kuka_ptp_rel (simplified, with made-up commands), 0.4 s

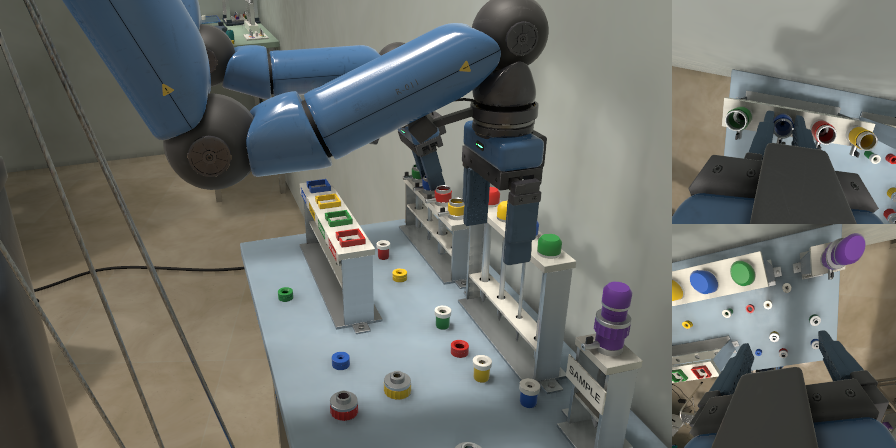R joints 8 16 97 0 -113 -8, 519 -276 247, 0 0 -100, 0 -100 0, 94. L joints -6 20 70 -2 -73 6, 619 165 139, 30 0 -95, 0 -100 0, 29. Torso joints 834. Base. Camera 192 -887 584, 20 88 -43, 97 -24 -4

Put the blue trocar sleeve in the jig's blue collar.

R: PTP_REL {A1 0.01, A2 -0.03, A3 0.05, A4 0.00, A5 -0.01, A6 -0.01}
L: PTP_REL {A1 0.00, A2 -0.07, A3 1.92, A4 0.01, A5 -1.83, A6 -0.06}
L: GRIP(0.0)
